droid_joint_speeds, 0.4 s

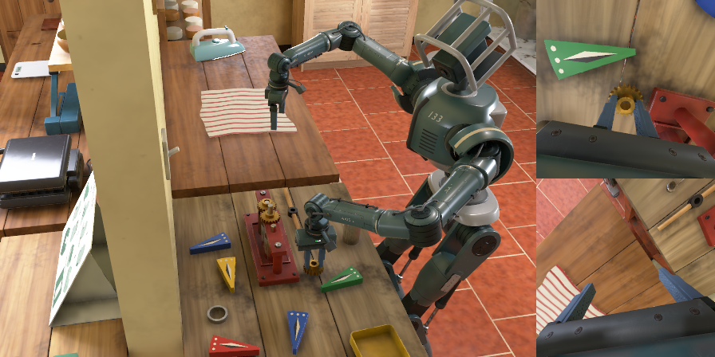R joints 119 52 -121 87 -72 84 -127, 505 -335 220, 0 0 -100, 41 91 0, 110. L joints 81 42 -97 89 83 -77 -41, 502 218 42, 1 1 -100, 100 0 1, 29. Torso joints 409. Base. Camera 875 1459 1269, -15 -80 -58, -98 18 1

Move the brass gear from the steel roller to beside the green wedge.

[0.00, 0.00, 0.00, 0.00, 0.00, 0.00, 0.00, 0.00, -0.06, -0.01, -0.01, -0.03, -0.04, 0.05, -0.01, 1.00, -0.001, 0.000, 0.000, 0.000]
